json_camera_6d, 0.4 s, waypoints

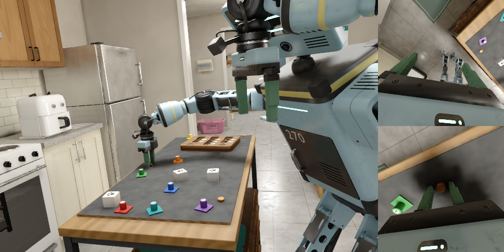R -190 182 1374, 9 98 19, 40 -21 89, 38. L 137 -30 570, 10 98 18, -26 -15 95, 110. Base. Camera 1275, -10 -98 -18
{"right": {"position": [-0.190, 0.182, 1.374], "rotation": [-0.911, 0.010, 0.413, 0.402, -0.208, 0.892], "gripper": 0.038}, "left": {"position": [0.137, -0.030, 0.570], "rotation": [-0.962, 0.138, -0.236, -0.256, -0.152, 0.955], "gripper": 0.110}, "base": [0.000, 0.000, 0.000]}

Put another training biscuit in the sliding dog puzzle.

{"right": {"position": [-0.190, 0.182, 1.374], "rotation": [-0.910, 0.010, 0.415, 0.405, -0.202, 0.892], "gripper": 0.020}, "left": {"position": [0.137, -0.030, 0.570], "rotation": [-0.962, 0.138, -0.236, -0.256, -0.152, 0.955], "gripper": 0.110}, "base": [0.000, 0.000, 0.000]}
